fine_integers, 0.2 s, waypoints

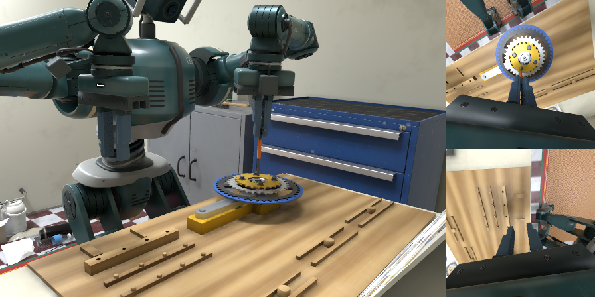R 350 -314 168, 0 0 -100, -99 -17 0, 26. L 432 -29 182, -3 3 -100, 64 77 0, 4. Base. Camera 875 -647 321, -64 73 -23, 75 67 4
34992,-31419,16830,-24041,20209,-17,2575,43194,-2903,18211,-10505,-29200,-253,407,0,0,0

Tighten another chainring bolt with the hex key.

34981,-31431,16853,-24038,20207,-22,2574,41925,-2668,18256,-3609,-30777,-92,30,-11,-11,1
